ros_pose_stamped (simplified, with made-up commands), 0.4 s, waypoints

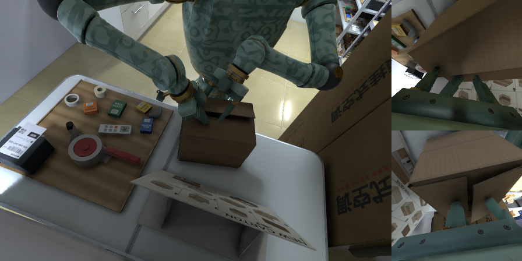R 398 -182 204, 16 56 -81, -96 26 -1, 0. L 370 -154 217, 29 -51 -81, 85 53 -2, 80. Base. Camera 771 -352 723, -53 21 -82, 20 97 12
right_pose: {position: {x: 0.3981, y: -0.1817, z: 0.2039}, orientation: {x: -0.579, y: 0.755, z: 0.182, w: 0.248}}
right_gripper: {position: 0.0000}
left_pose: {position: {x: 0.3701, y: -0.1541, z: 0.2166}, orientation: {x: 0.460, y: 0.833, z: -0.158, w: 0.264}}
left_gripper: {position: 0.0802}
base: {forward: 0.0000, left: 0.0000, turn_left: 0.000}

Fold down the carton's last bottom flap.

right_pose: {position: {x: 0.3972, y: -0.1824, z: 0.1989}, orientation: {x: -0.578, y: 0.758, z: 0.182, w: 0.242}}
right_gripper: {position: 0.0004}
left_pose: {position: {x: 0.3728, y: -0.1539, z: 0.2003}, orientation: {x: 0.456, y: 0.831, z: -0.156, w: 0.278}}
left_gripper: {position: 0.0800}
base: {forward: 0.0000, left: 0.0001, turn_left: 0.000}
